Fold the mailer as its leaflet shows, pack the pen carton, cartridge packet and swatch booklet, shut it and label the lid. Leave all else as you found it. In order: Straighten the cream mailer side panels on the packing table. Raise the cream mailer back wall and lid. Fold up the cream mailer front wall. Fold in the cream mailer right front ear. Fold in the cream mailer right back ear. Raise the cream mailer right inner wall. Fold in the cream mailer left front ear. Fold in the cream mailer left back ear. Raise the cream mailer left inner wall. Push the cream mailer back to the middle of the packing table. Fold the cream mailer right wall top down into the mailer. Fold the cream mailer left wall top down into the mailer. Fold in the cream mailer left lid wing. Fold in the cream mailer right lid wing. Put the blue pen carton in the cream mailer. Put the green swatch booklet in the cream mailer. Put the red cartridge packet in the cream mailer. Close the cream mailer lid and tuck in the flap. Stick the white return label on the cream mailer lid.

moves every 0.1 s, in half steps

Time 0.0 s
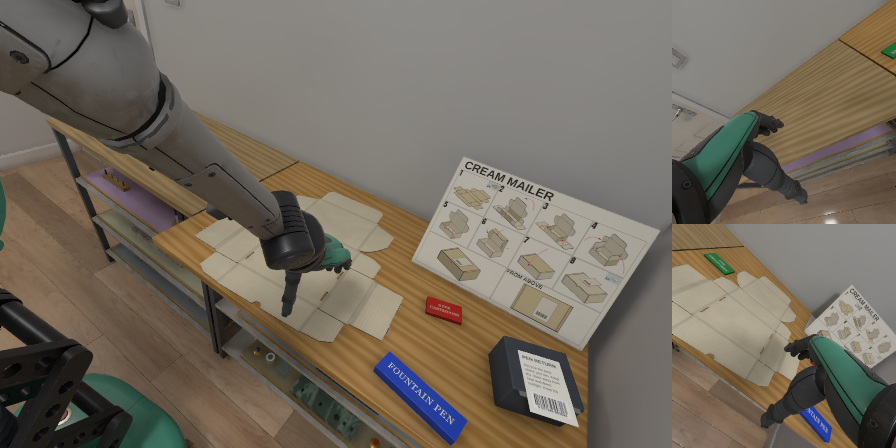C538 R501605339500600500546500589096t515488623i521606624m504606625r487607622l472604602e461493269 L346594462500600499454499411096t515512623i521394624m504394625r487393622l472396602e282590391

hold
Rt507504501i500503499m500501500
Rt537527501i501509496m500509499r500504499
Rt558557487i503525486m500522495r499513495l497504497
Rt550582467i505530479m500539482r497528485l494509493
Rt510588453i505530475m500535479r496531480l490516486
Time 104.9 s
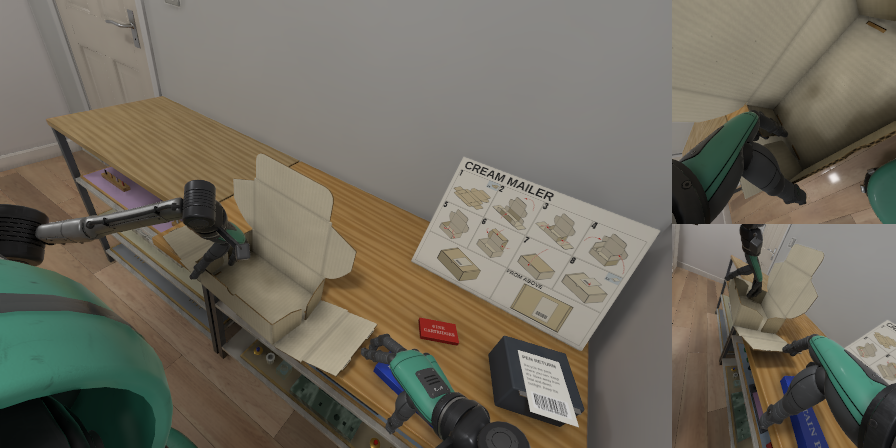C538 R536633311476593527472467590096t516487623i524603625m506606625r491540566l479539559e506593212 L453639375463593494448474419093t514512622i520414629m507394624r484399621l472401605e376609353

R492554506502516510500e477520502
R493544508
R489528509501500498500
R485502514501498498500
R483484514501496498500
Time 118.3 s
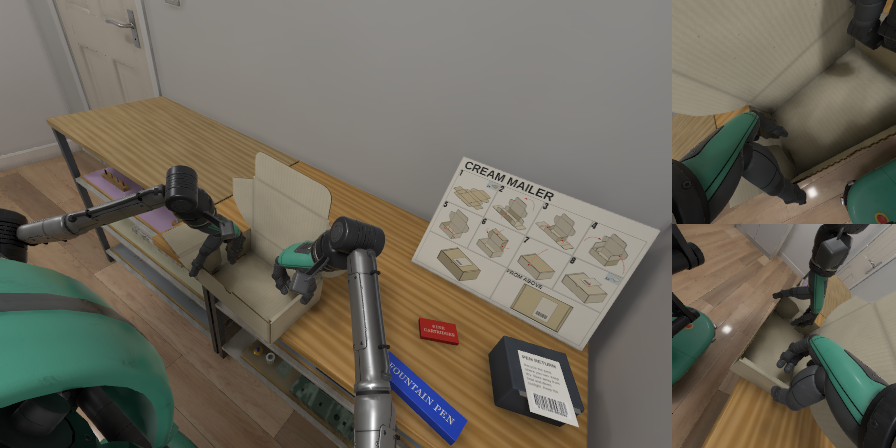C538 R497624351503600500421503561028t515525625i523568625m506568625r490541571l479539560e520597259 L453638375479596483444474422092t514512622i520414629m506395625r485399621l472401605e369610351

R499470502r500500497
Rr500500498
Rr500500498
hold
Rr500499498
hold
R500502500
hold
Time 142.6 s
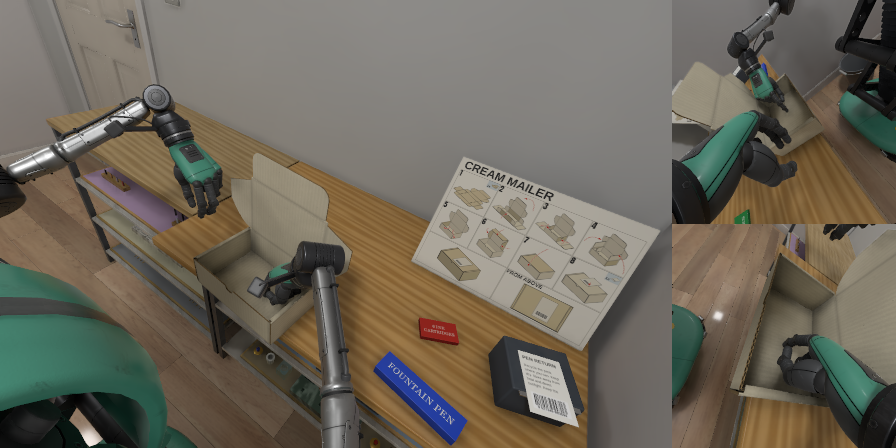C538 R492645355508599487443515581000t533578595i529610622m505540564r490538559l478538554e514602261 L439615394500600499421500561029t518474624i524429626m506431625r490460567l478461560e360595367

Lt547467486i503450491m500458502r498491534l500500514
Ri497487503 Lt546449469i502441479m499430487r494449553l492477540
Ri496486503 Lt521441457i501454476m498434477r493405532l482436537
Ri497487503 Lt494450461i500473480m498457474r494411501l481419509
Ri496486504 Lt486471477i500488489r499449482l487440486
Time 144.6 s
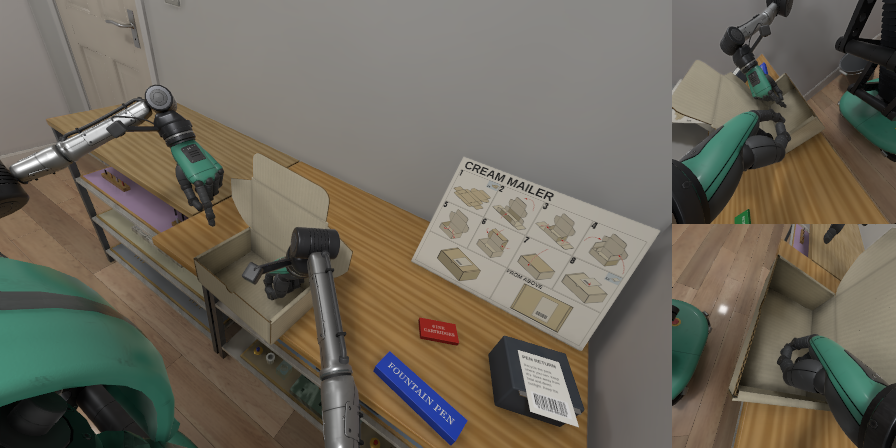C538 R491641355513597482445522580000t533578595i525595626m505540564r490538559l478538554e515601265 L440616395500600499421500561000t533422594i529390621m505460564r490463559l478463555e360595367

Ri503511497 L500500500
hold
Ri502509497
L500500497
R498500496 L498500493 B502502498
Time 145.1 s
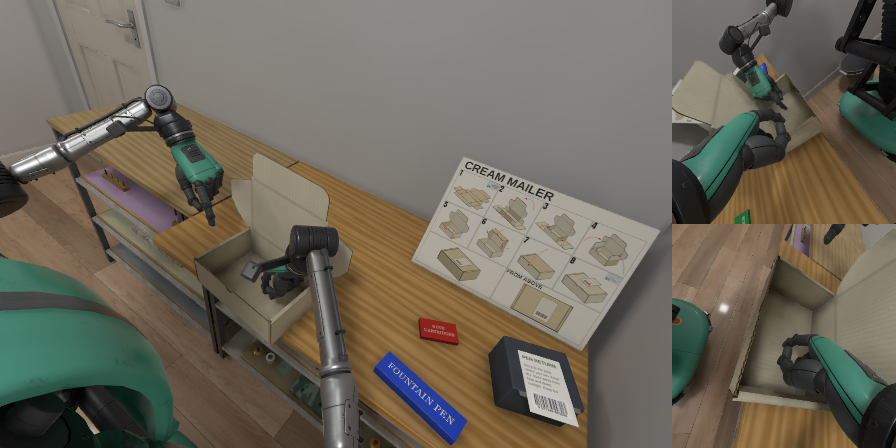C538 R491641355513597481445523580000t533578595i529609622m505540564r490538559l478538554e515601265 L440616395500600499421500561000t533422594i529390621m505460564r490463559l478463555e360595367

R498500493500498500500 L494502489500498500500 B504505495
R498502490 L492502488500496500500 B506508492
R495502490500496500500 L492502485500496500500 B507509491
R495502488500496500500 L490502481500496500500 B508510490
R497500485500496500500 L491500477500496500500 B509511489
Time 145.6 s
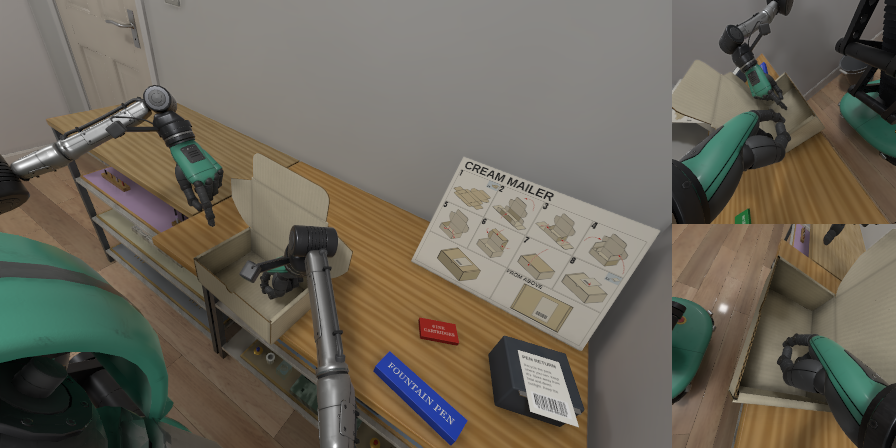C538 R491641355513597481445523580000t533578595i529610621m505540564r490538559l478538554e513601265 L439616395500600500421500561000t533422594i529390621m505460564r490463559l478463555e358596371

R497500485500496500500 L491500477499496502500 B509511489
R497500487500496500500 L491500480499496502500 B508509490
R496500489500496500500 L492500484 B507508492
R497500490 L495500486500498500500 B505506494
L497500490 B503504496
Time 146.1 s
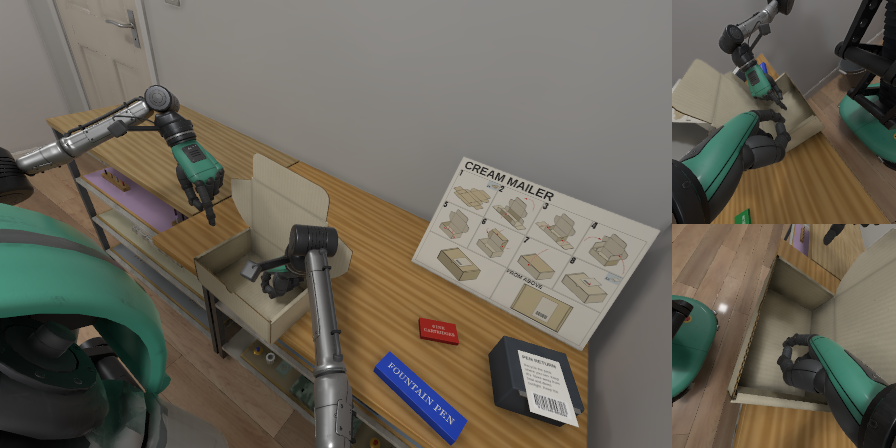C538 R491641355513597481445523580000t533578595i529610621m505540564r490538559l478538554e512601265 L440616396499600499421500561000t533422594i529390621m505460564r490463559l478463555e355597377

R500500497
hold
R500500497
hold
R500500500
hold
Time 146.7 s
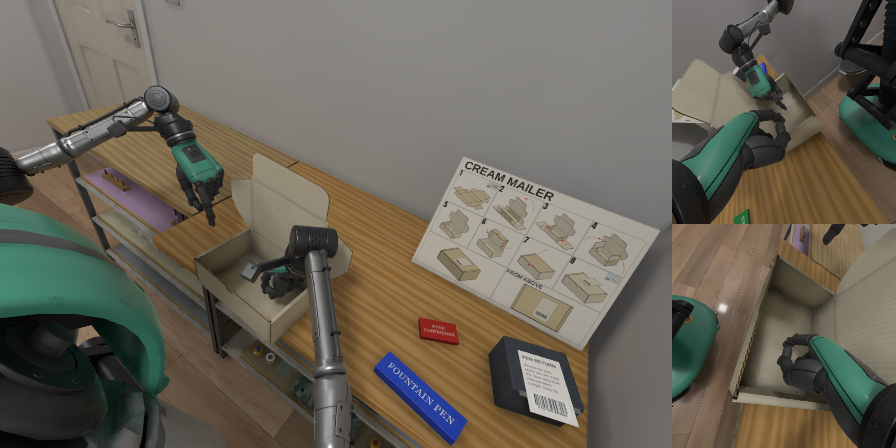C538 R491641355513597481445523580000t533578595i529610621m505540564r490538559l478538554e512601265 L439616395499600499421500561000t533422594i529390621m505460564r490463559l478463555e355597377

hold
R496498505501496498500 L498500506498500499500
R473496532502480491500 L487506538486498495500
R451494558502464484500 L474514573472498491500
R448504561502464484500 L469520590466498489500
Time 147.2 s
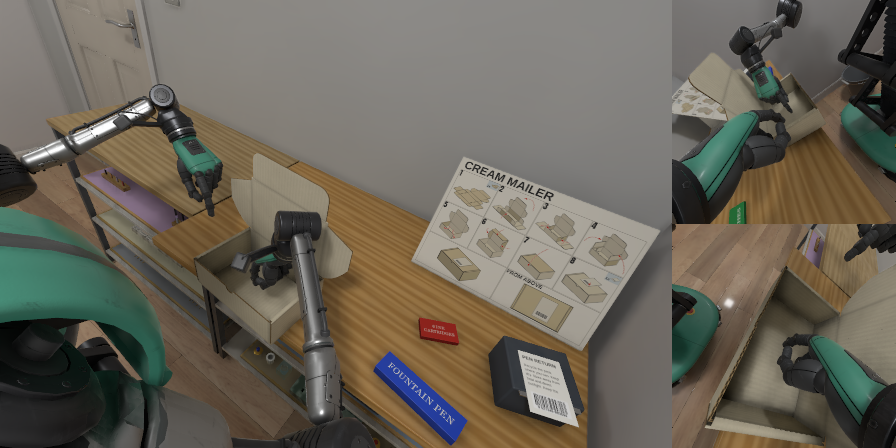C538 R485640363524596486434527570000t533578595i529610621m505540564r490538559l478538554e510601273 L436618405504599485420512559000t533422594i529390621m505460564r490463559l478463555e356597378

R461520548502472487500 L474522591467498487500
R483524522502484494500 L497522583467498487500
R500522503 L521524574466496489500
R508526493 L536524555473498492500
R509530492i500503499 L540522540479498494500
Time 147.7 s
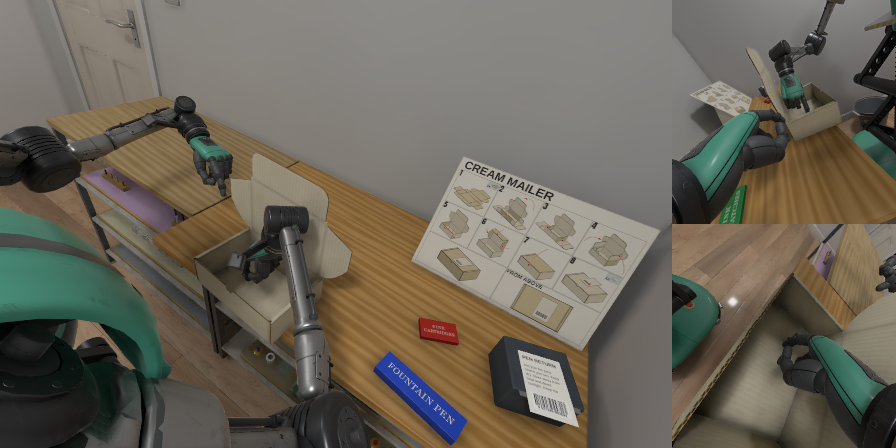C538 R481643368526596492427525564000t533578595i529609621m505540564r490538559l478538554e508601280 L439624423515589457422537550000t533422594i529390621m505460564r490463559l478463555e373591387

R508534493 L539520535484498495500
R509536492493502492500 L539518525486498495500
L552520494490500497500
L560522470493500500500
Ri499501500 L540514477
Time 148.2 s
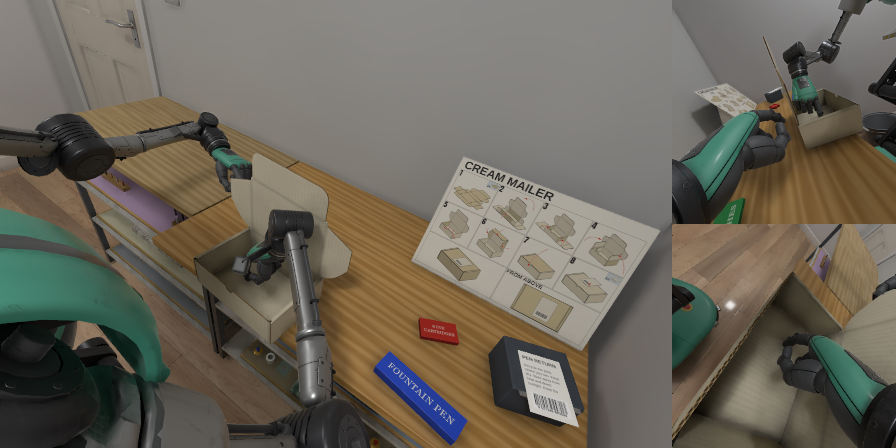C538 R482643368524597493426522564000t533578595i530610621m505540564r490538559l478538554e508601278 L452628421517583448423545546000t533422594i529390621m505460564r490463559l478463555e390584390

hold
hold
Ri498500501
hold
hold
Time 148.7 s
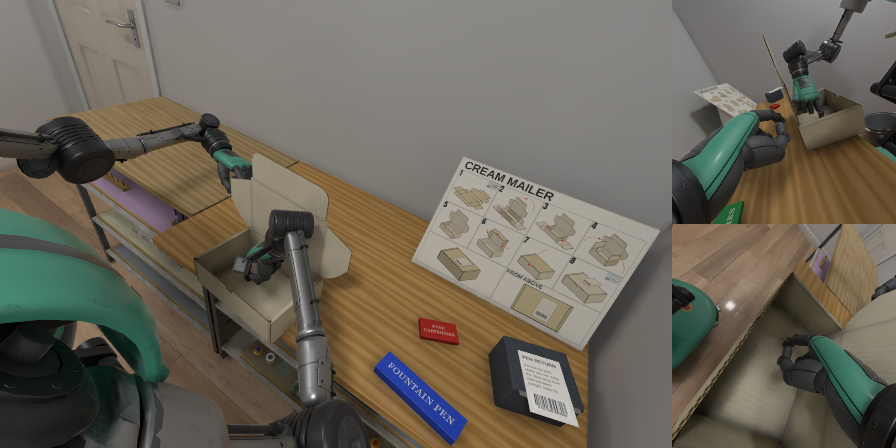C538 R482643368523597494426522564000t533578595i529610622m505540564r490538559l478538554e508601278 L452628421518584448423544545000t533422594i529390621m505460564r490463559l478463555e389585389

hold
Ri498502499 L499502504
hold
L501502506
Ri498500500
L502502504500500500500
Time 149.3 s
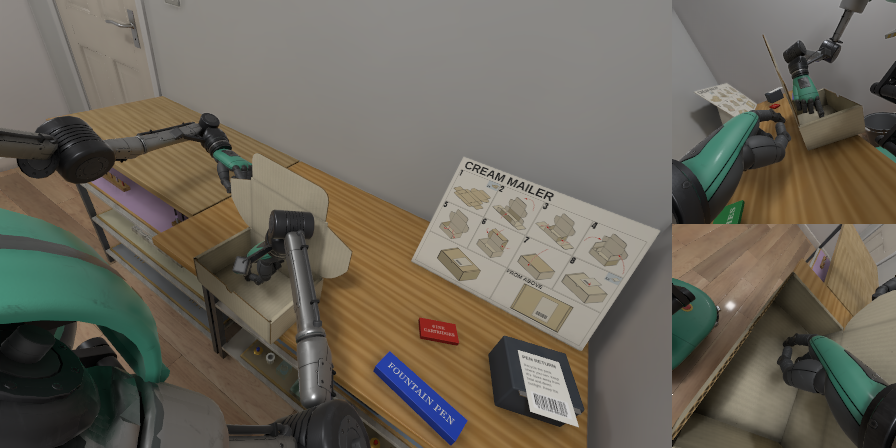C538 R482643368523597494426522564000t533578595i529611621m505540564r490538559l478538554e508601278 L452628421518584448423544545000t533422594i529390621m505460564r490463559l478463555e389585389

L492504494
L480504477
R504532495 L471506465498500499500
L472506461497498498500
L474506458496496495500
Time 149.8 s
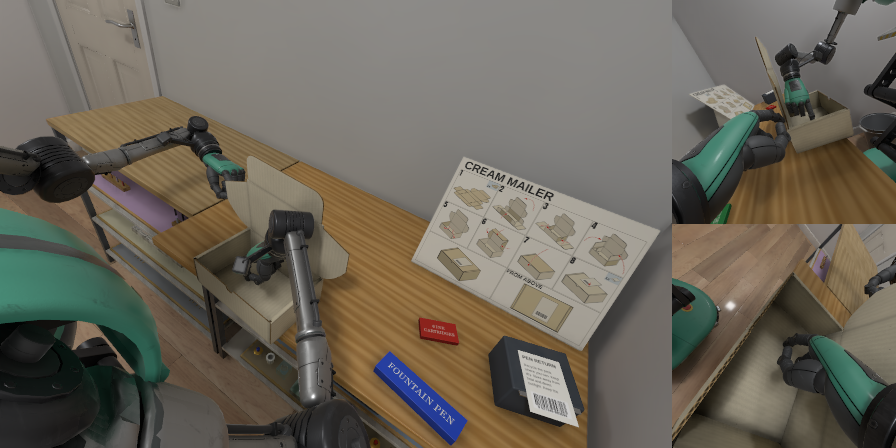C538 R482643368523597494426522564000t533578595i529610621m505540564r490538559l478538554e508601278 L447628414519584448423545545000t533422594i528391621m505460564r490463559l478463555e379595383

L477506455494492491500i501501501
L486502449498486486500
L496498446502480481500i503500500
L500496460503482482500i504498499
Ri498500501 L503498482i504497499
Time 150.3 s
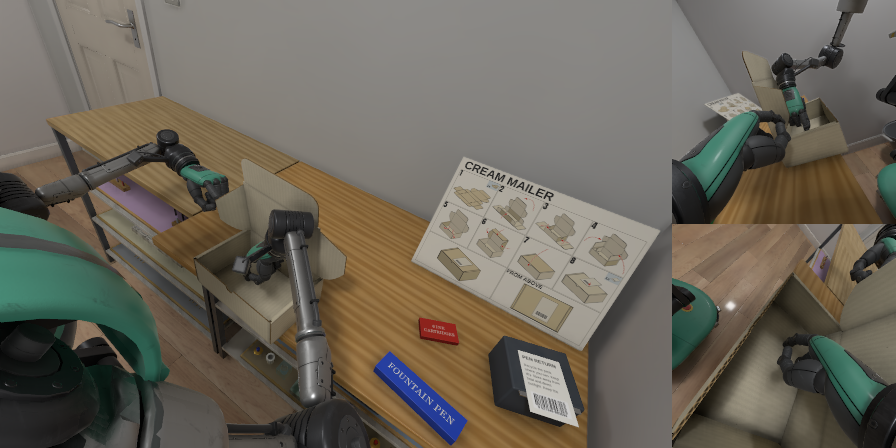C538 R482643368523597493426522564000t533578595i528610621m505540564r490538559l478538554e508601278 L444628401537580453423555534000t533422594i528393622m505460564r490463559l478463555e363607368

Li504496499
hold
Ri499501499 L502502504i502497499
Ri499501499 Li501496498
L505498496504492498500
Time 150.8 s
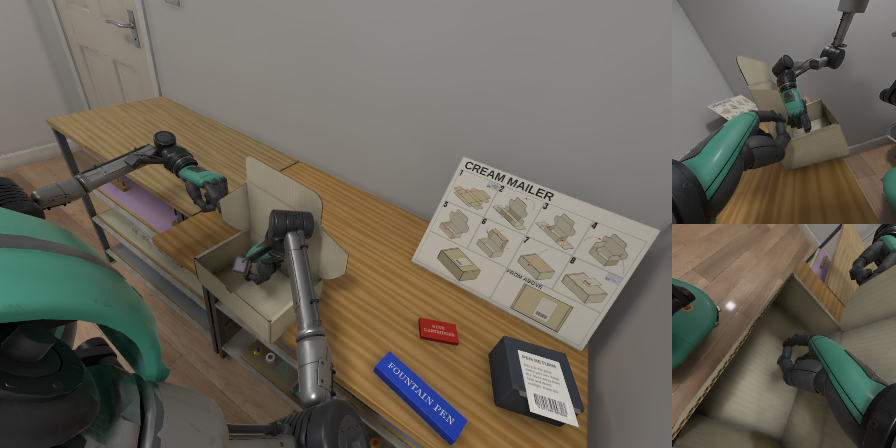C538 R482643368523597494426522564000t533578595i529610622m505540564r490538559l478538554e508601278 L444627401538580453424556533000t533422594i530391622m505460564r490463559l478463555e363607368

Ri499500500 L513492482512476494500
L519486472517466491500i500498499e451524432
L519486472520462487500i499498499
L521490479521462486500
L525492484522462487500
